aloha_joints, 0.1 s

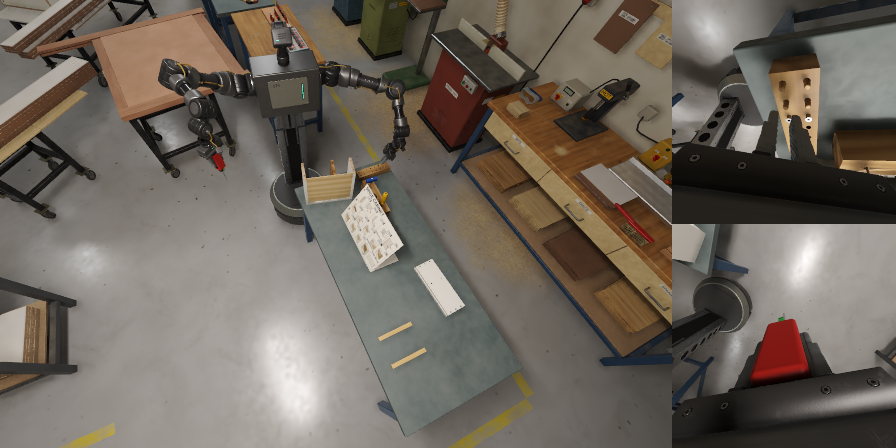R joints 144 41 -141 95 -77 36 -96, 505 -425 508, 0 0 -100, 72 -69 0, 42. L joints 75 71 -121 77 -47 24 -4, 362 563 87, -9 -32 -94, 97 -23 -1, 16. Torso joints 871. Base. Camera 1526 -146 1575, -45 15 -88, 26 96 4
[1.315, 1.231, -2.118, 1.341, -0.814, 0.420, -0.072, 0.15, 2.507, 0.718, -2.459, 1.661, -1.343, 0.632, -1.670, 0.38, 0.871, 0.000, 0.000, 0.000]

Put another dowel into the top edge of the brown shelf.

[1.269, 1.204, -2.120, 1.308, -0.763, 0.427, -0.062, 0.15, 2.509, 0.719, -2.458, 1.663, -1.344, 0.632, -1.668, 0.29, 0.872, 0.000, 0.000, 0.000]
